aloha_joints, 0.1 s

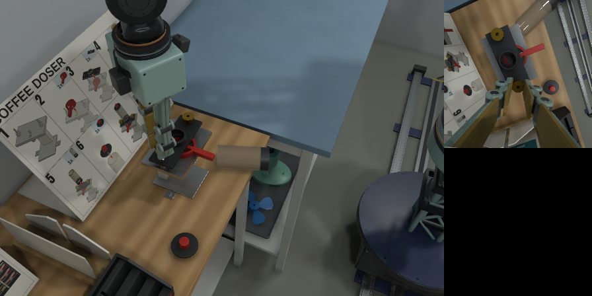R joints -40 46 84 0 49 -19, 708 575 993, 0 0 -100, -86 50 0, 24. Torso joints 158. Camera 368 1021 1629, 27 -58 -77, -91 -41 0
[-0.704, 0.808, 1.470, -0.001, 0.860, -0.339, 0.13, 0.158]

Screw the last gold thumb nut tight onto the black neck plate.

[-0.704, 0.815, 1.476, -0.001, 0.845, -0.339, 0.08, 0.158]
